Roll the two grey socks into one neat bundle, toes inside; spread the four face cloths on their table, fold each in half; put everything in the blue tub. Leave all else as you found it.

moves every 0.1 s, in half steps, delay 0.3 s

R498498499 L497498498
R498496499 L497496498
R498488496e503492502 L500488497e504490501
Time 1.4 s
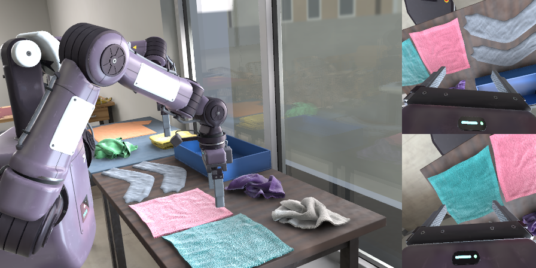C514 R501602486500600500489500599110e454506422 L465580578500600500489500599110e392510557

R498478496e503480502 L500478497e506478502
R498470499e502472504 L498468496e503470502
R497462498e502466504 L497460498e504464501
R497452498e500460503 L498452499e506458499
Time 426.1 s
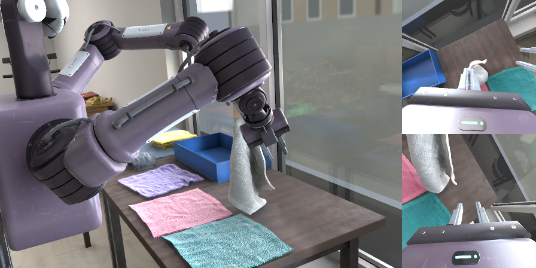C514 R544586505536581546592462497030e509514400 L529565540544587523502524403003e428501550

R484544533507480497504
R484544535504480498500
R485542541505480496503
R485540544507482497500
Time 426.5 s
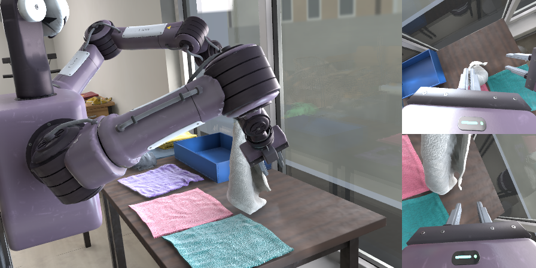C514 R541597511528578556591459511037e512520400 L529565540544587523502524403003e428501550

R485534541507482497500
R491520523
hold
R498498499500500500500
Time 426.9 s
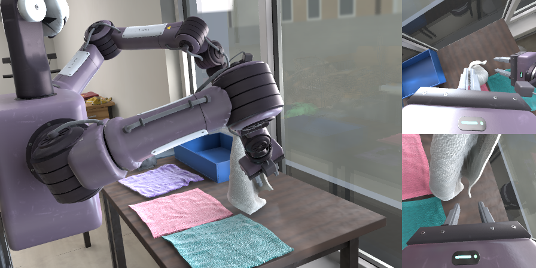C514 R539605519522575562588457522044e515527406 L529565540544587523502524403003e428501551

hold
hold
hold
hold
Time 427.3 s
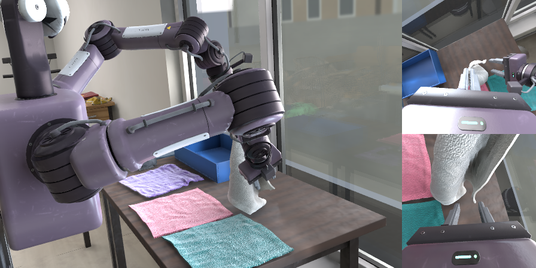C514 R537609523518574565586456526044e515529408 L529565540544587523502524403003e428501551

hold
hold
hold
hold
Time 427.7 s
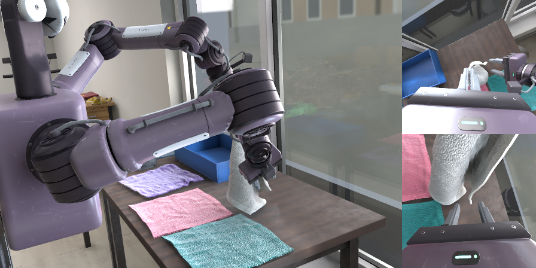C514 R538609523518574565586456526044e515529408 L529565540544587523502524403003e428501551

hold
hold
hold
hold
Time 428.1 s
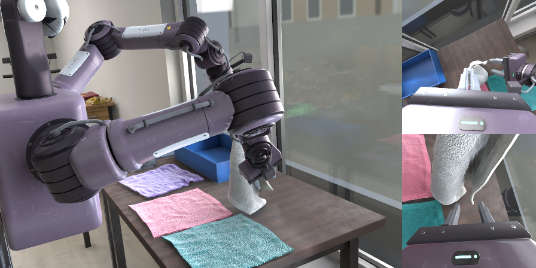C514 R538609523518574565586456526044e515529408 L529565540544587523502524403003e428501551

hold
hold
hold
hold
